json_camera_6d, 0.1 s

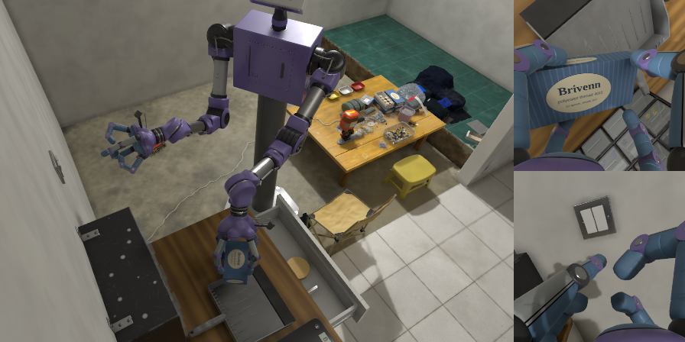R -535 -63 1337, -79 36 -50, -42 29 86, 14, tips 0 0 179, 34 0 132, 0 34 132, -34 0 132. L -72 313 1290, -7 96 28, 72 24 -65, 113, tips 0 65 179, 67 1 179, -1 -67 179, -66 0 179. Camera 1443, 5 -66 -75
{"right": {"position": [-0.535, -0.063, 1.337], "rotation": [-0.456, -0.886, 0.081, -0.418, 0.293, 0.860], "gripper": 0.014, "thumb": [0.000, 0.000, 0.179], "index": [0.034, 0.000, 0.132], "middle": [0.000, 0.034, 0.132], "ring": [-0.034, 0.000, 0.132]}, "left": {"position": [-0.072, 0.313, 1.290], "rotation": [0.689, -0.157, 0.708, 0.722, 0.240, -0.649], "gripper": 0.113, "thumb": [0.000, 0.065, 0.179], "index": [0.067, 0.001, 0.179], "middle": [-0.001, -0.067, 0.179], "ring": [-0.066, 0.000, 0.179]}}

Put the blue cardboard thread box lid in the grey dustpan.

{"right": {"position": [-0.535, -0.063, 1.337], "rotation": [-0.455, -0.887, 0.081, -0.417, 0.293, 0.860], "gripper": 0.015, "thumb": [0.000, 0.000, 0.179], "index": [0.034, 0.000, 0.132], "middle": [0.000, 0.034, 0.133], "ring": [-0.034, 0.000, 0.132]}, "left": {"position": [-0.044, 0.342, 1.258], "rotation": [0.701, -0.062, 0.711, 0.708, 0.189, -0.681], "gripper": 0.098, "thumb": [0.000, 0.065, 0.179], "index": [0.058, -0.005, 0.177], "middle": [0.006, -0.057, 0.177], "ring": [-0.066, 0.000, 0.179]}}
